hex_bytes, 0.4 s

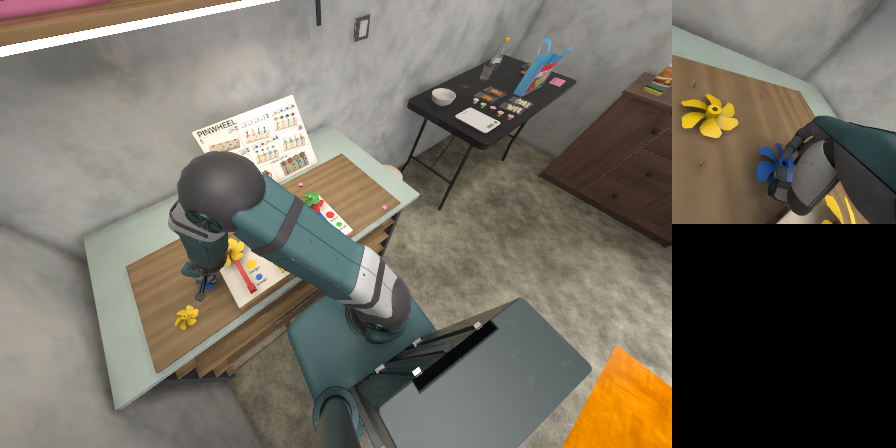R -427 723 253, 0 100 0, -96 0 28, 3, tips 18 33 106, 19 59 108, 7 44 70. Base. Camera 752, 0 84 55, 100 0 0

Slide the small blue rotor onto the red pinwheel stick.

7FE7F87AD800800800FF57FE8127FB7F77EF7FE8008017DE800800800
